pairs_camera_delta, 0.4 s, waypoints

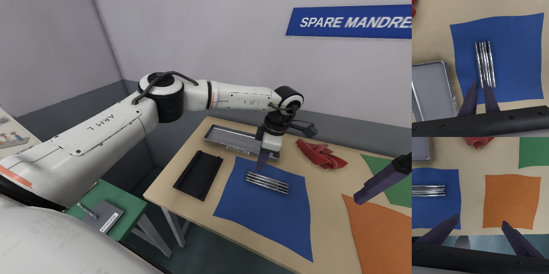R 410 163 290, 0 77 64, 84 35 -42, 118. L 204 105 519, 0 77 64, -40 59 -70, 16. Base. Head 25 40. Camera 1330, 0 -77 -64

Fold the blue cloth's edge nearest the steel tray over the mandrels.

R: position x=-16 y=-18 z=+72 rotation rx=+0.1 ry=+20.2 rz=+16.9 grip=-70 | L: position x=-27 y=-24 z=+32 rotation rx=+0.0 ry=+0.0 rz=+0.1 grip=+16 | base forward=+0 left=+0 turn_left=+0.0
